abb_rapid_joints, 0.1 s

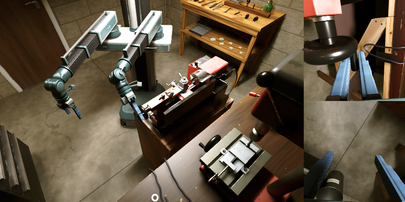R joints 5 138 158 0 -90 13, 745 -232 156, 0 0 -100, 31 95 0, 80. L joints -10 111 111 -46 -63 -24, 797 187 245, 56 54 -63, 45 44 78, 14. Torso joints 646. Camera 1275 336 942, -64 -12 -76, -12 99 -5
T_ROB_R: MoveAbsJ [5.2,137.8,157.7,0.1,-89.9,12.9], vmax, fine, tool0;
T_ROB_R: g_MoveTo 80.0;
T_ROB_L: MoveAbsJ [-10.4,111.1,111.1,-45.5,-63.2,-23.7], vmax, fine, tool0;
T_ROB_L: g_MoveTo 13.7;
Set_torso [646.2];

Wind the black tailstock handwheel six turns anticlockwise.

T_ROB_L: MoveAbsJ [-14.1,98.8,98.8,-51.0,-64.4,-19.2], vmax, fine, tool0;
T_ROB_L: g_MoveTo 9.7;
